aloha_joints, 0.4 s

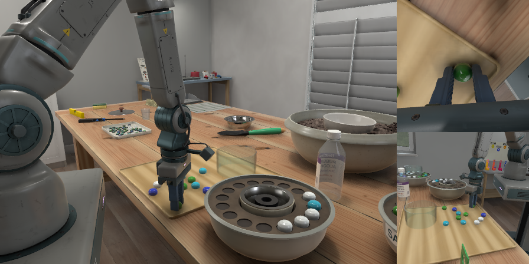R joints -41 38 -1 132 6 10 65, 340 229 21, 0 0 -100, -52 -86 0, 24. Torso joints 436. Camera 235 -447 398, 23 94 -27, 97 -25 -2
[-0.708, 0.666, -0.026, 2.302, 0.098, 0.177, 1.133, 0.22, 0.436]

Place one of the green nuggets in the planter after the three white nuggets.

[-0.709, 0.586, -0.038, 2.317, 0.094, 0.241, 1.128, 0.00, 0.436]
